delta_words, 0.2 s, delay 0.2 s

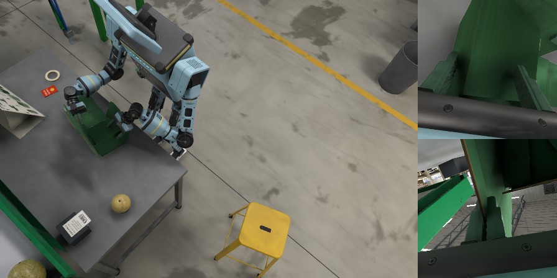R -602 1540 877, 42 13 -90, 90 -11 41, 2. L -404 1510 819, -66 71 -24, -59 -29 75, 73. Base. Camera 1647, 8 88 47, 100 -9 0

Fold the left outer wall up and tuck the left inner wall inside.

R right 1 up 1 near 1 tipaway 0 close 2 L right 2 down 4 away 1 tipnear 2 ccw 1 close 1 B500500500
